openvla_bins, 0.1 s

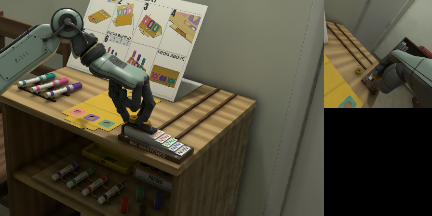R -68 18 1065, 10 91 39, 97 1 -26, 13, tips 18 38 148, 32 68 149, 6 73 150, -13 52 68. Camera 537, 9 -90 -43

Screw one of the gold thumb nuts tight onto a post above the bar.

128 128 128 128 128 128 30 128 128 128 128 128 128 128 128 128 128 128 128
